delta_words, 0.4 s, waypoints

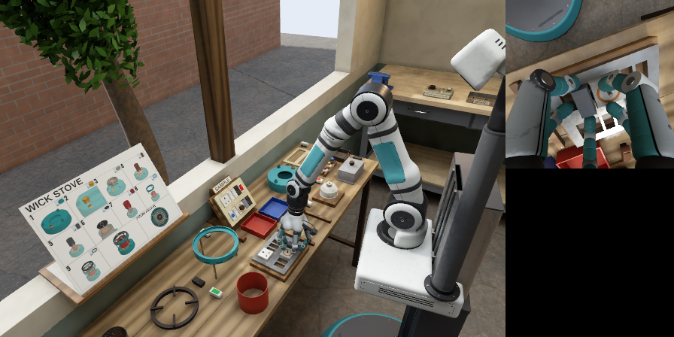R 99 997 984, -10 98 -15, -95 -5 30, 50, tips 0 -34 147, 30 -10 146, 19 26 146, -20 27 146, -30 -10 146. Base. Camera 1056, -3 54 84, 100 5 0

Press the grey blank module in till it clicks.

R right 2 up 18 away 1 tipaway 3 tipright 2 close 14t500509500i493502501m495494500r505493500l507502501 B500500500
